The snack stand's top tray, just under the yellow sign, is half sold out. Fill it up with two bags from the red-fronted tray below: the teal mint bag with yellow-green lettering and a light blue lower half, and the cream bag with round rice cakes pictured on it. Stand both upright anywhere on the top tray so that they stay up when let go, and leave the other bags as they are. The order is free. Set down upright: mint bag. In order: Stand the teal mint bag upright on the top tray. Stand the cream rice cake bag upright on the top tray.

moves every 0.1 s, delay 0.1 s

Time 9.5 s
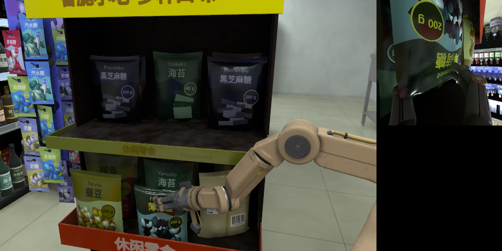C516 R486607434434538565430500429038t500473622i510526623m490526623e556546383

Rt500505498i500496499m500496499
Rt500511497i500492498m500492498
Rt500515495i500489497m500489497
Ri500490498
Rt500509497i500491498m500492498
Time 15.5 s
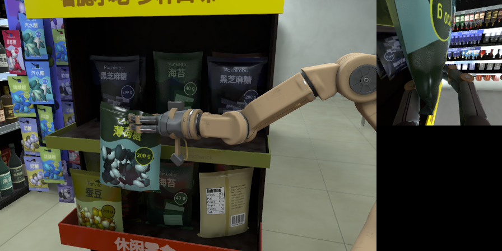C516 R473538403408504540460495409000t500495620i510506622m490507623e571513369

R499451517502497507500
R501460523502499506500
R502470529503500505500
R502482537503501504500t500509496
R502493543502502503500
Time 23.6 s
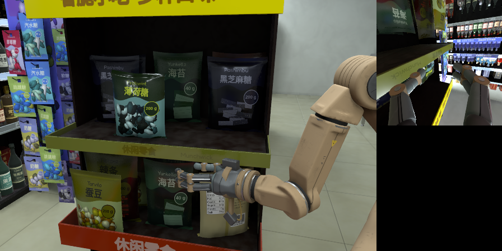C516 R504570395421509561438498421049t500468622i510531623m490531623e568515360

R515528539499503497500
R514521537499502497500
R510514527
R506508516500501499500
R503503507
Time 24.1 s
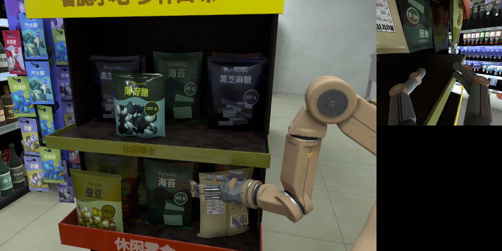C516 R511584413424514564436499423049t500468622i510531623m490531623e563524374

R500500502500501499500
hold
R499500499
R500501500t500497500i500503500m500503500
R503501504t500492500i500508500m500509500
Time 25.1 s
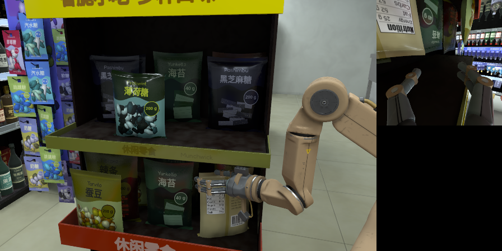C516 R517586424426514566433500426067t500459622i510540623m490540623e565525383

R520499533499503499500
R519499531498502498500
R517502526497502497500
R514507520496502496500
R508514511495502495500
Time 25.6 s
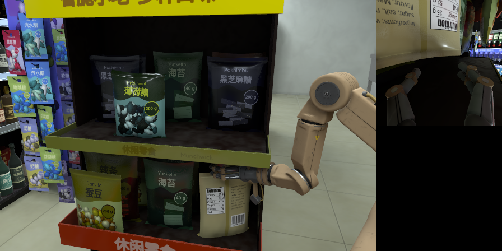C516 R528586442429518568431500428068t500458622i510541623m490541623e576524394

R504519504494501494500
R502520501493500493500
R501519499494500494500t500504500i500497500m500497500
R501516499495500495500t500510500i500491500m500492500
R501512499496500496500t500512500i500488500m500488500
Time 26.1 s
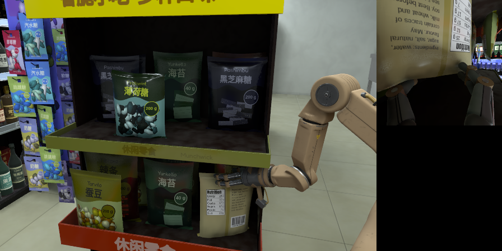C516 R531596445433532567430500429067t500459622i510540623m490540623e577525397

R501506499498500497500i500488500m500488500
Rt500509500i500488500m500488500
Rt500502500i500498500m500498500
Rt500508498i500494499m500495499
Rt500514497i500490498m500490498
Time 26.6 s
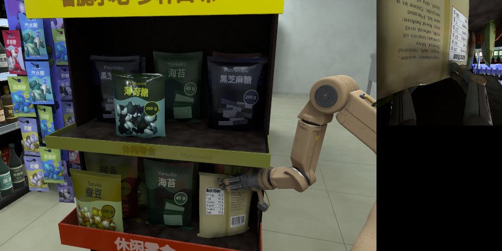C516 R531599445434538565430500429039t500472622i510525623m490526623e577526398

Rt500515496i500489497m500488497
Rt500512497i500490498m500490498
Rt500509498i500492499m500492499
Rt500507499i500493499m500493499
Rt500506499i500493499m500494499
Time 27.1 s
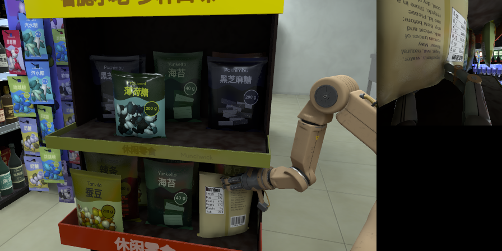C516 R531599445434538565430500429012t500488619i510514621m490515621e577526398

Rt500506499i500494499m500494499
Ri500494499m500494499
Rt500505498i500494499
Rt500506498i500494499m500494499
hold
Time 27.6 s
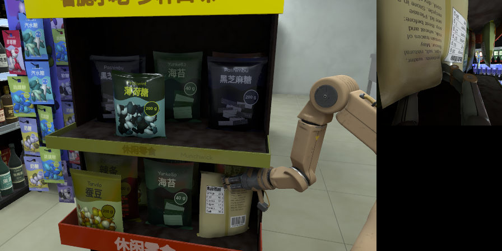C516 R531599445434538565430500429002t500493619i510509621m490509621e577526398

Rt500506498i500494498
Rt500507498m500494498
Ri500494498
Rm500493498
Rt500507497i500493498
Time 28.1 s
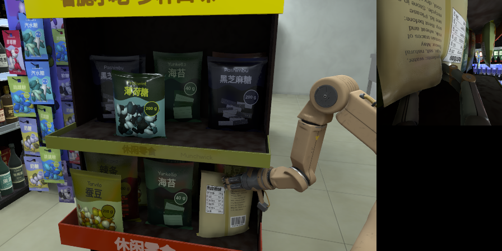C516 R531599445434538565430500429000t500494619i510508621m490508621e577526398

hold
Rt500507497i500492497m500493497
hold
Rt500507497m500493497
hold
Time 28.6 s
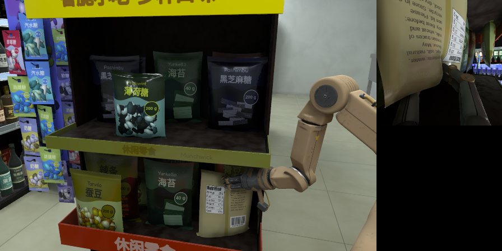C516 R531599445434538565430500429000t500495619i510507622m490507622e577526398

Rt500508497
Rm500493497
Rm500492497
Rt500508496i500492497
hold
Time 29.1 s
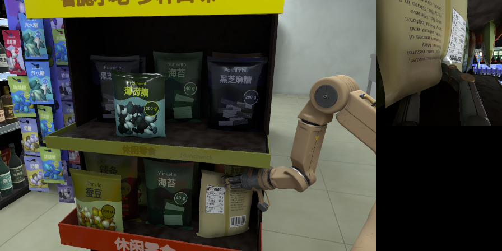C516 R531599445434538565430500429000t500495620i510507622m490507622e577526398

hold
R499498496501499501500t500507497m500492497
R498494491503498502500t500506497i500493497m500493497
R497490484506496504500t500505498i500494498m500494498
R496486477509494505500
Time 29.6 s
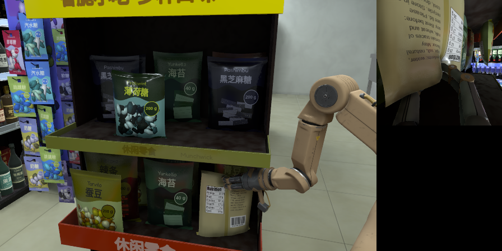C516 R531598443433535565431501428000t500496620i510507622m490507622e577526397

R495484474509493505500t500504499
R494485475509493505500
R495488481507495504500m500495498
R496493487504497503500
R498497494502498501500
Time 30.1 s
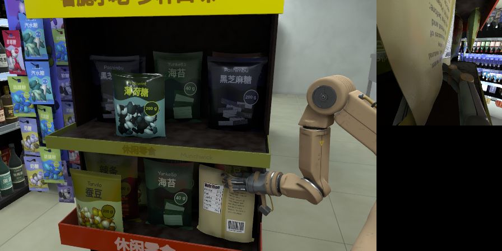C516 R529590431423520561439506421000t500495620i510507623m490507623e574525394

R499499498
hold
hold
R497498496502499501500i500494498
R495494491504498502500t500504498m500496499
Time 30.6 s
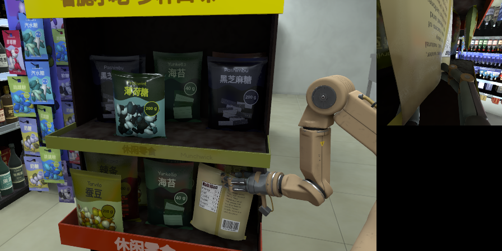C516 R528589429422518560440507420000t500494621i510508623m490506623e573525394

R491490483505496503500i500495498m500497499
R486487476506494504500t500503499
R483485471506493504500
R480485467506492504500
R479486464504492503500
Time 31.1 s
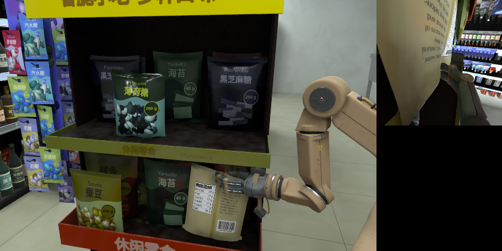C516 R522583419417508555446511416000t500493622i510507623m490506623e569525388

R478487463502492502500
R479483466501492502500
R481477470500492502500i500496499
R484468478499493501500
R487461485498494501500
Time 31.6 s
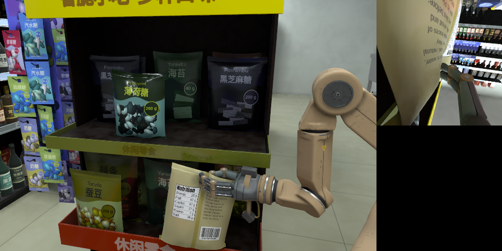C516 R511573400409502542458512410000t500493622i510507623m490506623e567519374

R492458491497494502500
R495458495497495502500
R498458498498496502500
R500458500498496501500
R501457503497497501500
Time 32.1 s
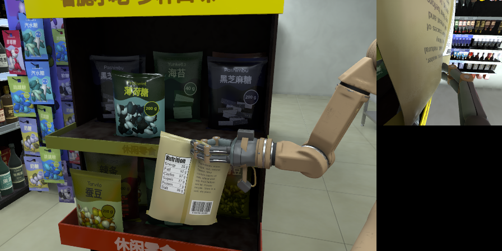C516 R507551395406502533467507406000t500493622i510507623m490506623e587504367

R502456504497497501500
R504455505498498501500
R504455506497498501500
R504459507497499501500
R505464509498500501500
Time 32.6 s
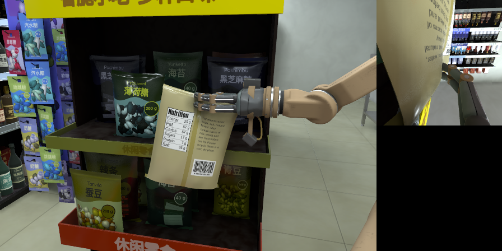C516 R509526397404502528472501404000t500493622i510507623m490506623e606500361

R506469510499501501500
R506475512499502500500
R505480515499502499500
R506485519499503499500
R508491524499504498500
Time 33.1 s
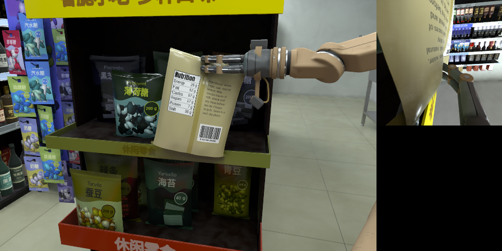C516 R513510404405503530470498405000t500493622i510507623m490506623e611500358

R510495528499504497500
R511499531498504496500
R511503534498505495500
R511506533498505495500
R510507528498504495500
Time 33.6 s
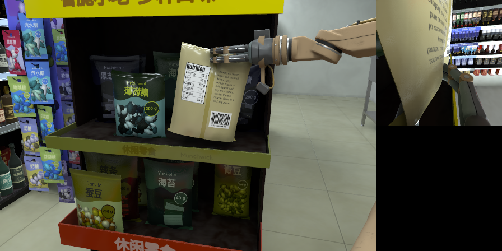C516 R519508420407510537463498407000t500493622i510507623m490506623e607500360

R507505520499503496500
R504503512499503498500
R501501505
hold
hold
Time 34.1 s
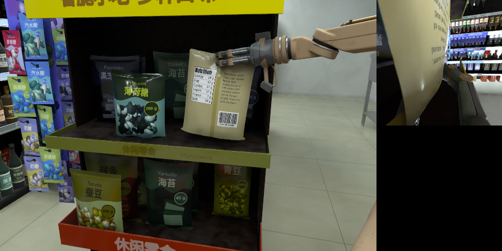C516 R523510430410516541458498409000t500493622i510507624m490506623e605500364

hold
R499503500
R499507501
R500511502
R500513502500500499500
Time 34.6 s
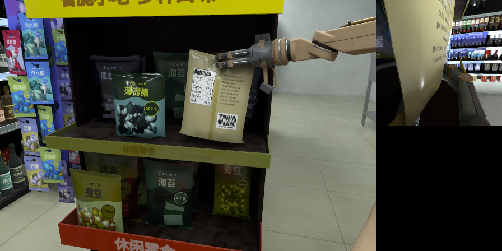C516 R523512431410516541458498409000t500493622i510508624m490506623e605500364

R499511501
R499508501
R500505500
hold
hold
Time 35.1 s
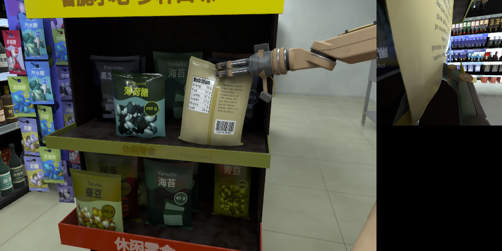C516 R523517432410517541458498409000t500494621i510507624m490506623e604500365

hold
Rt500501499i500498498m500499499
Rt500490501i500508500m500510501
Rt500476502i500521500m500522501
Rt500473501i500523500m500523500
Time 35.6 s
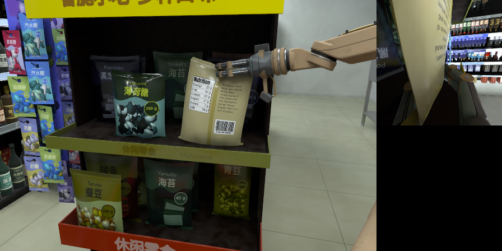C516 R523517432410517541458498409002t500492621i510509623m490509623e604500365

Ri500519500m500519500
Ri500511499m500511499
hold
hold
hold
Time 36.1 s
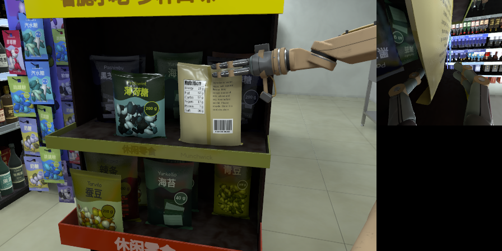C516 R523517432410517541458498409053t500466622i510533623m490533623e604500365

hold
R503497498
R507492496
R512486493501500501500
R516482491
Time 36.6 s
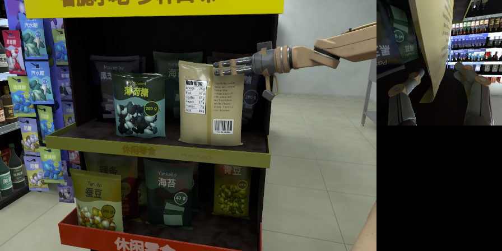C516 R525515431410517541458498409054t500465622i510534623m490534623e605500364

R517479488501500502500
R516478484501499503500
R510482476501499503500
R502488468501499503500
R494494459501497502500
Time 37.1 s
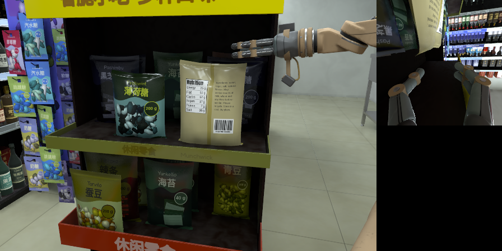C516 R534504423410512541458498409054t500465622i510534623m490534623e612500353

R489498454501496502500
R486500454501496502500
R484501457500496502500
R485501461500496502500
R486501465500496501500
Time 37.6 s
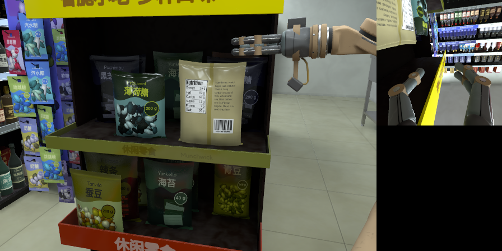C516 R529502399407507536463497407054t500465622i510534623m490534623e625504349

R489501474500497500500
R492501484500498500500
R496500492
hold
hold
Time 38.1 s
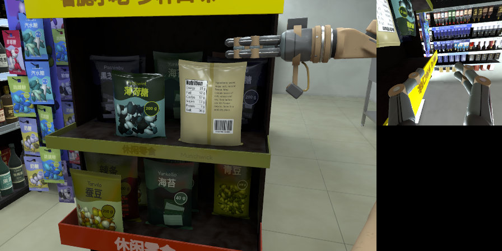C516 R524502386406505532467497406054t500465622i510534623m490534623e629504355

hold
hold
hold
hold
hold
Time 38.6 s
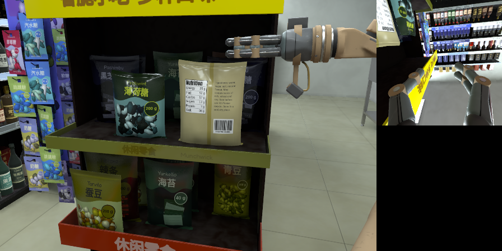C516 R525502386405505532468497405054t500465622i510534623m490534623e629504355

hold
hold
hold
hold
hold
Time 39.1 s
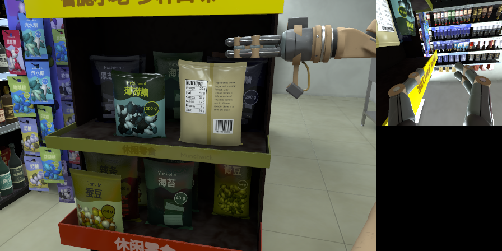C516 R525502386405505532468497405054t500465622i510534623m490534623e629504355

done
